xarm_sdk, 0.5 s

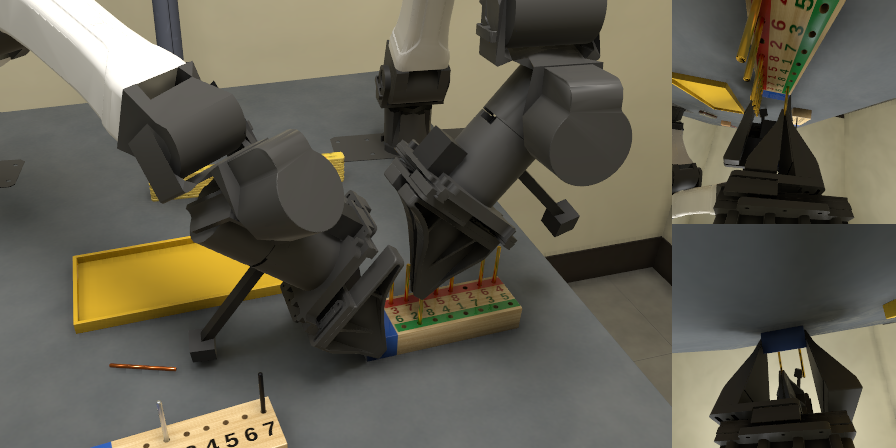R 427 175 16, -12 77 -63, -99 -15 0, 50. L 436 226 68, 11 -65 -75, 99 17 0, 2. Camera 900 81 461, -82 12 -56, 15 99 0
right.set_servo_cartesian([426.6, 175.4, 15.6, 179.6, 51.1, -81.6])
right.set_gripper_position(562)
left.set_servo_cartesian([435.6, 226.0, 67.6, 179.9, 41.4, 99.7])
left.set_gripper_position(27)

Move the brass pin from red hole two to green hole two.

right.set_servo_cartesian([426.4, 175.5, 15.7, 179.5, 51.1, -81.6])
right.set_gripper_position(446)
left.set_servo_cartesian([435.9, 226.1, 65.9, 179.9, 41.4, 100.3])
left.set_gripper_position(3)
